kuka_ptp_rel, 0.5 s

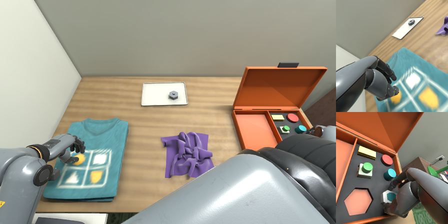R joints -47 22 47 101 39 -52 14, 65 -720 34, -6 3 -100, 48 -87 -5, 20, tips 17 19 123, 25 66 125, 6 45 63, -14 43 56. L joints -6 35 -19 136 31 -78 4, 437 165 127, -2 1 -100, -81 58 2, 14, tips 17 -31 124, 25 -62 125, 6 -62 125, -14 -63 121. Torso joints 710. Base. Camera 114 -35 655, 52 -28 -81, -47 -88 0

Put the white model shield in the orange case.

R: PTP_REL {A1 0.32, A2 0.48, A3 0.03, A4 -0.44, A5 0.06, A6 -0.13, A7 0.06}
R: GRIP(24.5)
R: SET_thumb({thumb_x -2.2, thumb_y -14.6, thumb_z 1.8})
R: SET_index({index_x 0.6, index_y 13.2, index_z 2.7})
L: GRIP(14.2)
